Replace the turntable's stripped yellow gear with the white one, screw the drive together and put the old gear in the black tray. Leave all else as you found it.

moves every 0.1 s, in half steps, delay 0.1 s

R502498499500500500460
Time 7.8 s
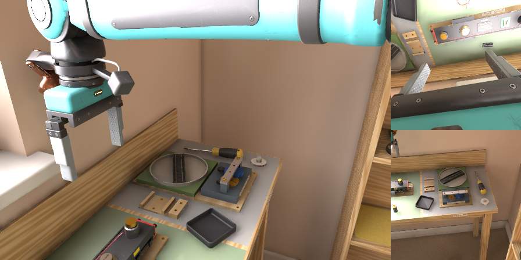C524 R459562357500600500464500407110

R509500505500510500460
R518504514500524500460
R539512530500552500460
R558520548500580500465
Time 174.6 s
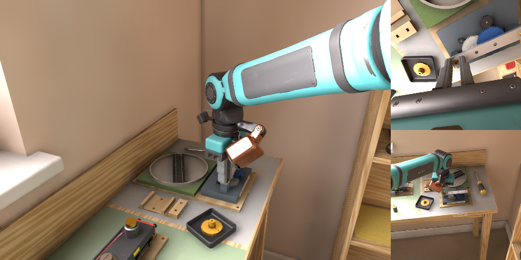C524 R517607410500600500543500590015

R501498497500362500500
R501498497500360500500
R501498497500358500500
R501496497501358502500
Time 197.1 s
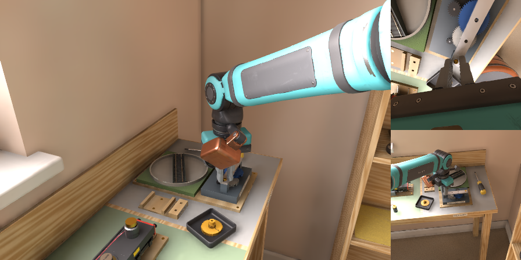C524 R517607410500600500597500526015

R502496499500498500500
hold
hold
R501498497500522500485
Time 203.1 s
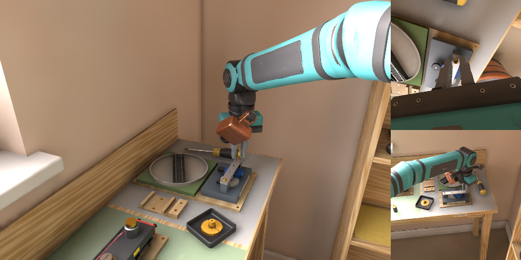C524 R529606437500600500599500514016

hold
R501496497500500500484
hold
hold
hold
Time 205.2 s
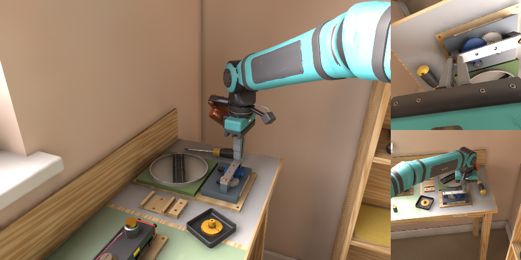C524 R529606437500600500434500425008

R500498500500640500500
R500498500501640502500
R500498500500640500500
R500498500502640499500
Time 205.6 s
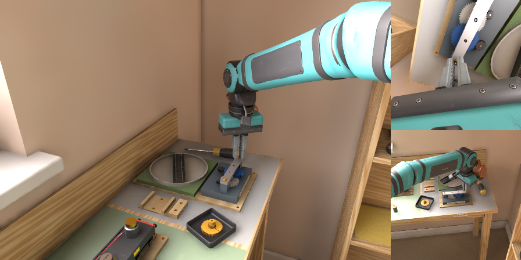C524 R529606437500600500400500497008

R500498500500640500500
R502498499502640499500
R502498499500640500500
R502498499500640500500
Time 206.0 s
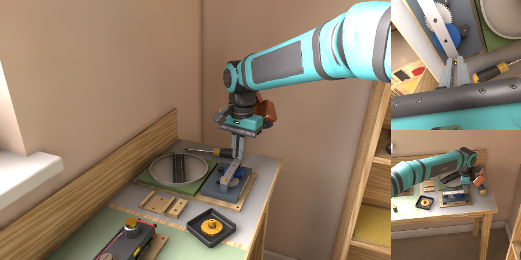C524 R529606437500600500430500572008

R501498497500640500500
R501498497500642500500
R501498497500642500500
R502498499500640500500
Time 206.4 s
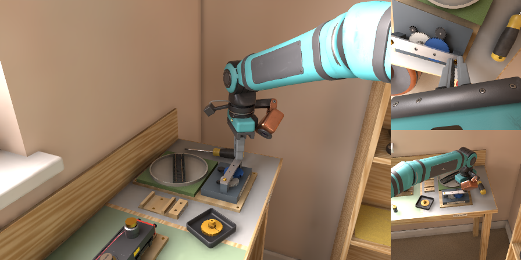C524 R529606437500600500506500600008

R502498499500636500500
R502498499500622500500
R501498497500596500510
R501498497500536500507
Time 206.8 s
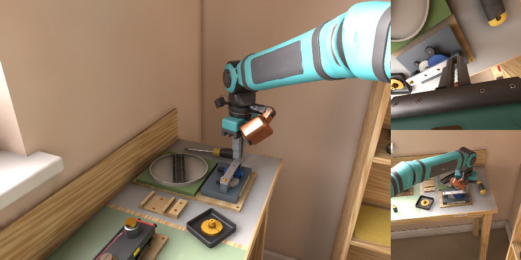C524 R529606437500600500574500567008

R501500497500474500500
R501498497501418502500
R501496497501384502500
R502496499500366500500
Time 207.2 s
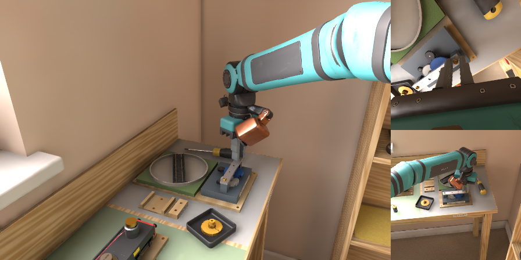C524 R529607437500600500563500578015

R500496500502360499500
R500498500502360499500
R501496497502360499500
R501496497500360500500
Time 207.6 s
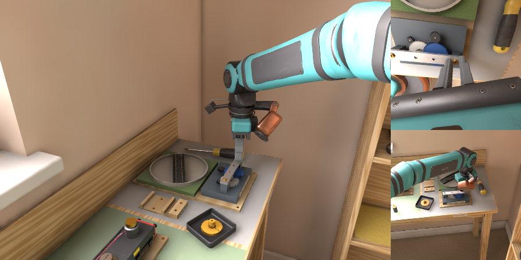C524 R529607437500600500486500599015

R501496497500360500500
R501498497500360500500
R501498497502360499500
R501496497502360499500
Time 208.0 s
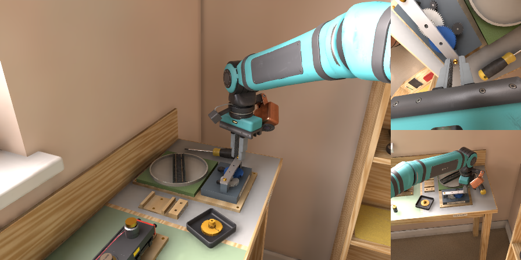C524 R529607437500600500418500557015

R501496497502360499500
R501496497500360500500
R501498497500360500500
R501498497500360500500
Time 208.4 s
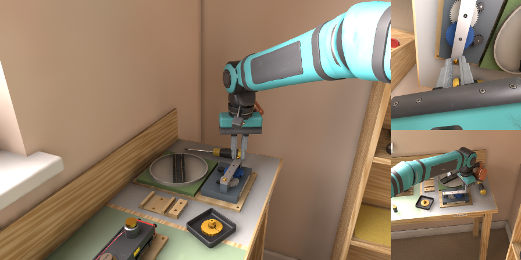C524 R529607437500600500403500478015

R501496497501360502500
R501496497501358502500
R502496499500358500500
R502498499500360500500
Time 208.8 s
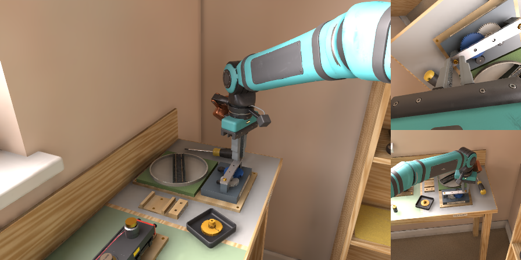C524 R529607437500600500451500413015

R502498499500360500500
R501496497500360500500
R501496497500360500500
R501496497500360500500
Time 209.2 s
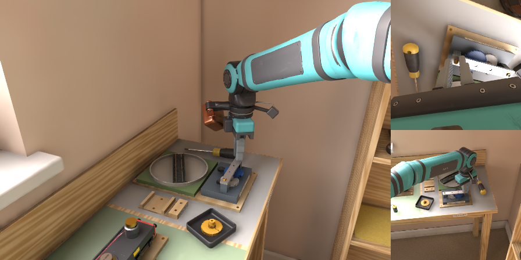C524 R529607437500600500541500409015

R501498497500360500500
R501498497500360500500
R501496497500362500500
R501496497500378500500
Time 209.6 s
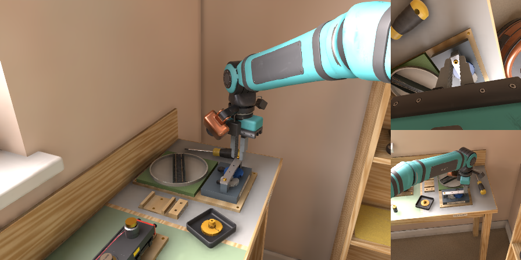C524 R529607437500600500591500459015

R502496499500400500500
R502498499500438500500
hold
R501498497500490500500
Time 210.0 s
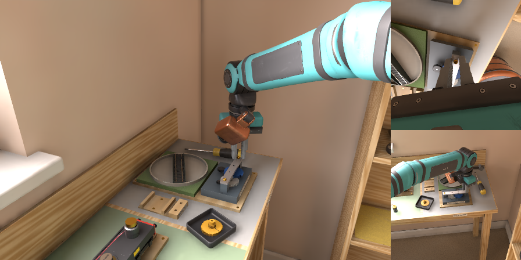C524 R529607437500600500599500512015

hold
hold
R499496498
hold
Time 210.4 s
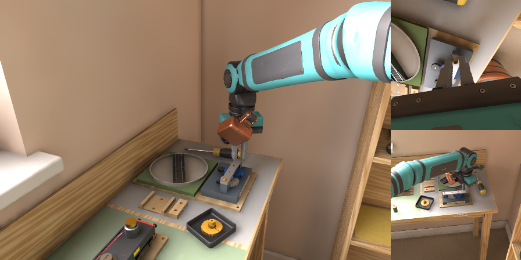C524 R529607437500600500599500514015

hold
hold
hold
R501496497500528500485
R501496497500558500500
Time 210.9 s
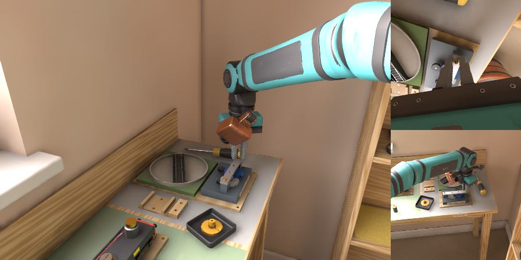C524 R529607437500600500599500511008

R499496498500594500500
R499496498500618500500
R499496498500634500500
R499496498500640500500
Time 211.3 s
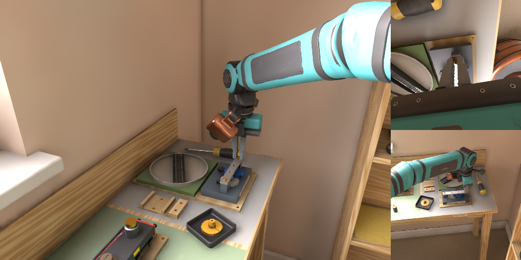C524 R529607437500600500587500450008

R499496498501640502500
R499496498503640501500
R499496498503640501500
R499496498503640501500
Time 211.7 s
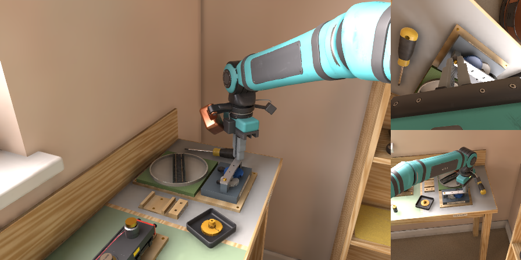C524 R529607437501600500522500402008

R499496498501640502500
R499496498501640502500
R499496498501642502500
R499496498500642500500
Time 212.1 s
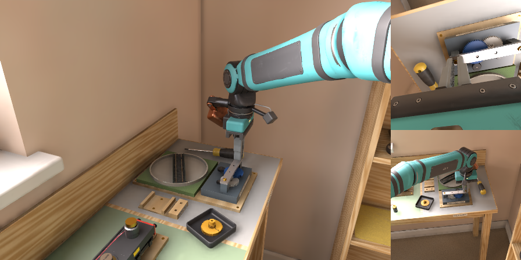C524 R529607437500600500443500418008

R499496498500640500500
R499496498500640500500
R500496500502640499500
R500496500502640499500
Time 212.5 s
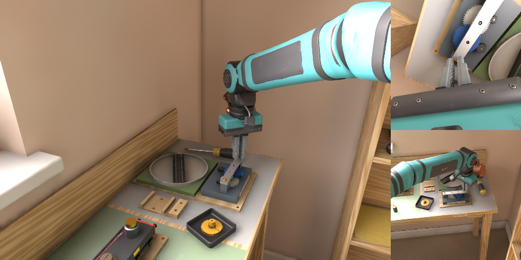C524 R529607437500600500401500487008

R500496500502640499500
R500496500501640502500
R500496500501642502500
R500496500501642502500
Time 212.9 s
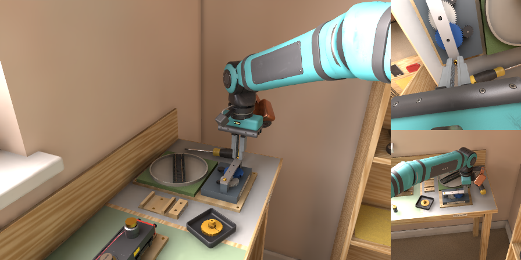C524 R529607437500600500423500564008

R500496500500642500500
R500496500500640500500
R499496498500640500500
R499496498500640500500
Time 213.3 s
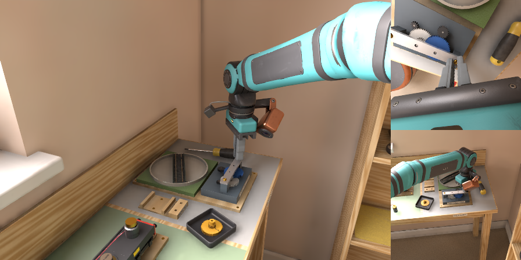C524 R529607437500600500496500600008

R499496498500640500500
R499496498500638500500
R499496498501622502500
R499496498501596502510
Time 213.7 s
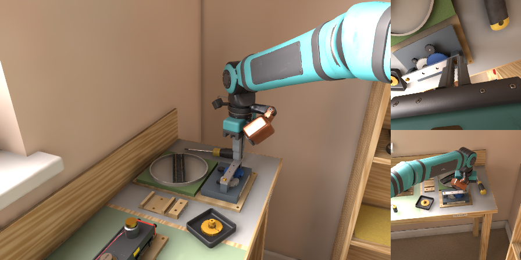C524 R529607437501600500569499572008

R499496498501536502507
R500496500500474500500
R502496499500418500500
R502496499500384500500
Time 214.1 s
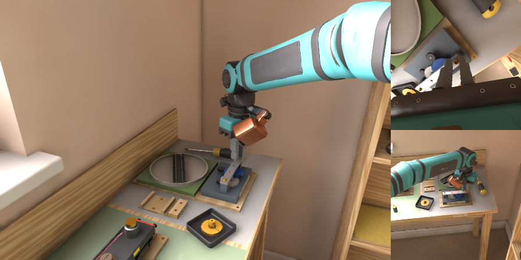C524 R529607437500600500569499572015

R501496497500368500500
R501498497500362500500
R501498497500360500500
R501498497500358500500
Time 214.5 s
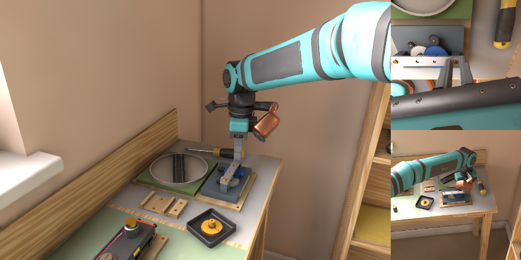C524 R529607437500600500497500600015

R501496497500358500500
R501496497500360500500
R501496497500360500500
R501498497503360501500
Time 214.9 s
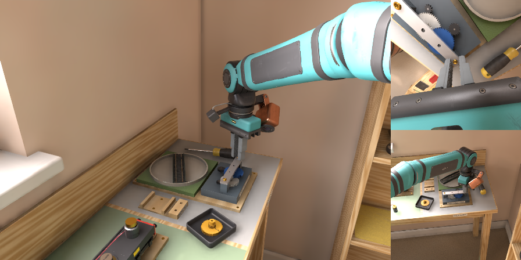C524 R529607437500600500424500565015

R501498497503360501500
R501498497503360501500
R501496497500360500500
R501496497500360500500
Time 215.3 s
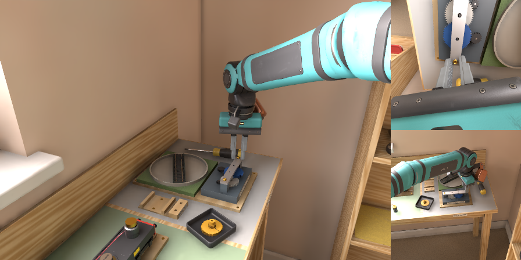C524 R529607437500600500401500488015

R502496499500360500500
R502496499500360500500
R502498499500360500500
R501498497500360500500
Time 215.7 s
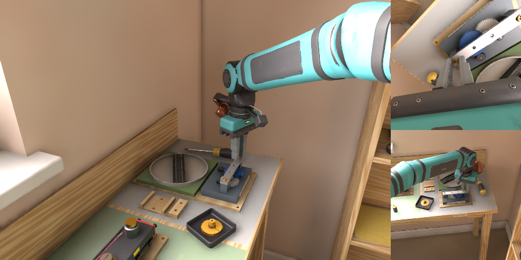C524 R529607437500600500442500419015

R501498497501360502500
R501496497501358502500
R501496497500358500500
R501496497500360500500
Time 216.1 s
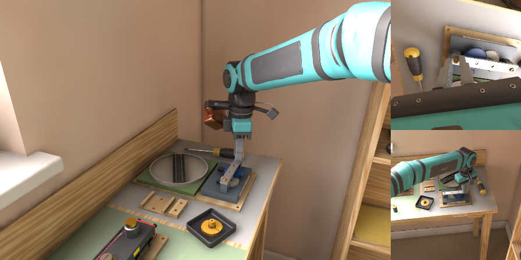C524 R529607437500600500521500402015

R501498497500360500500
R502498499500360500500
R502496499500360500500
R502496499500362500500
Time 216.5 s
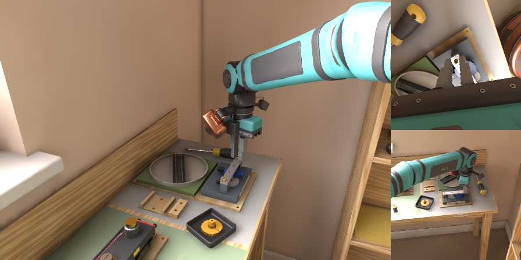C524 R529607437500600500586500450015

R501496497500378500500
R501498497500400500500
R501498497500438500500
R501498497500470500500
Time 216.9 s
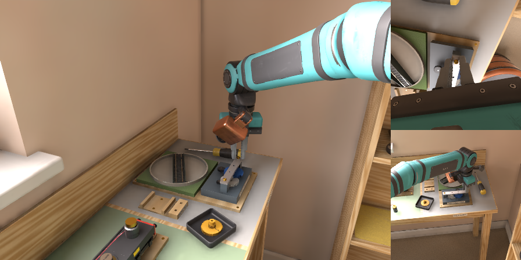C524 R529607437500600500600500510015

hold
R501496497
hold
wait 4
R504498498
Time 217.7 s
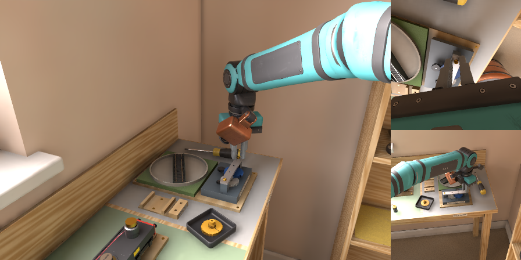C524 R529607437500600500599500514015

hold
hold
hold
R501496497500526500485
R501496497500556500500
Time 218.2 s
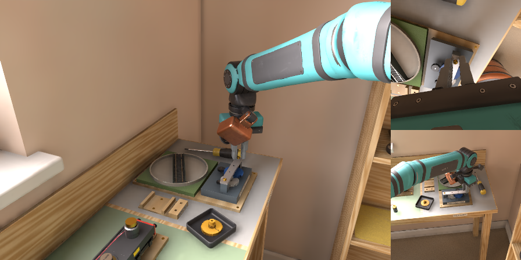C524 R529607437500600500599500513015

R501496497500594500500
R501496497500618500500
R501496497500634500500
R501496497500638500500
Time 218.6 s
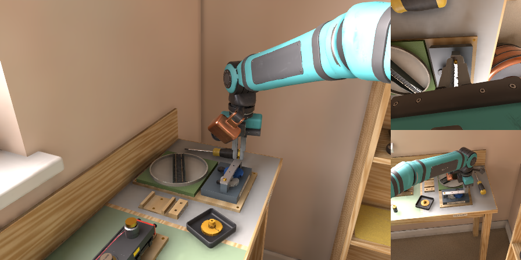C524 R529607437500600500591500459008

R501496497500640500500
R501496497500640500500
R501496497500642500500
R501496497502640499500
